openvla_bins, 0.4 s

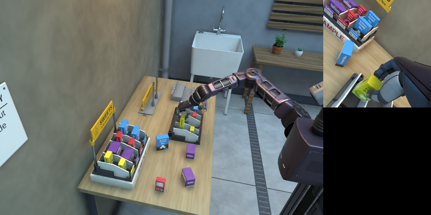R 117 57 1327, -5 81 58, -98 -15 14, 19, tips 13 21 105, 20 53 105, 5 52 106, -9 35 48, -18 35 43. Base. Camera 965, 4 -81 -58

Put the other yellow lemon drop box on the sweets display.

126 152 145 128 125 127 11 127 128 128 128 128 128 128 128 128 128 128 128 128 128 128 128 128 128
